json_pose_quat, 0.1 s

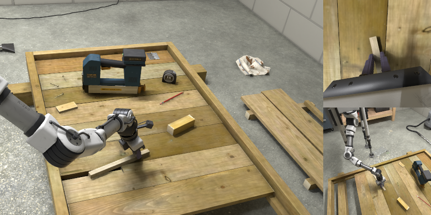R 800 118 170, 34 9 -94, 25 -97 0, 19. Camera 386 -915 1224, 35 73 -59, 93 -35 11
{"arm": {"position": [0.800, 0.118, 0.170], "rotation": [0.022, -0.976, -0.125, -0.175], "gripper": 0.019}}

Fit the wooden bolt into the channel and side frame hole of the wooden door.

{"arm": {"position": [0.795, 0.115, 0.181], "rotation": [0.019, -0.977, -0.116, -0.179], "gripper": 0.000}}
